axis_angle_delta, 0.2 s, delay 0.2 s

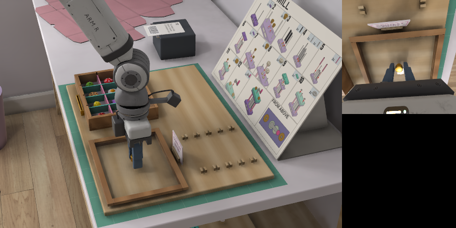R 510 -145 37, -1 0 -100, -3 -100 0, 25. Base. Camera 281 -1076 795, 26 79 -56, 95 -32 -1

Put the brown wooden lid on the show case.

position: 0.0 0.0 0.0; rotation: 0.05 0.96 -0.26 0.1; gripper: 0.0
base: 0.0 0.0 0.0
